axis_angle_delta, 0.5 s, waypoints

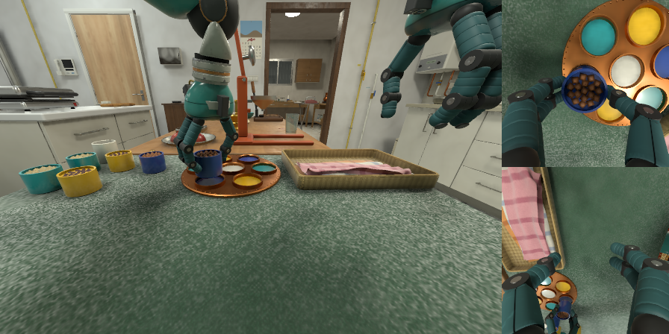R 424 -217 168, 0 0 -100, -100 -1 0, 71, tips 0 -45 145, 12 44 146, -12 44 147. L 525 86 65, 16 15 -97, 70 -72 1, 50, tips 0 34 145, 12 -35 147, -12 -33 147. Base. Head 0 22. Camera 191 0 182, 93 0 -38, 0 -100 0

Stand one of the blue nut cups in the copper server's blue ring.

right position: 0.0 0.0 0.0; gripper: 7.2; thumb: 0.0 0.0 0.0; index: 0.0 0.0 0.0; middle: 0.0 0.0 0.0
left position: 0.1 -0.1 -0.6; rotation: -0.72 -0.56 -0.41 0.1; gripper: 3.5; thumb: 0.0 -1.2 -0.3; index: 0.0 0.9 -0.2; middle: 0.0 1.0 -0.2
base: 0.0 0.0 0.0
head: 0.1 -0.1
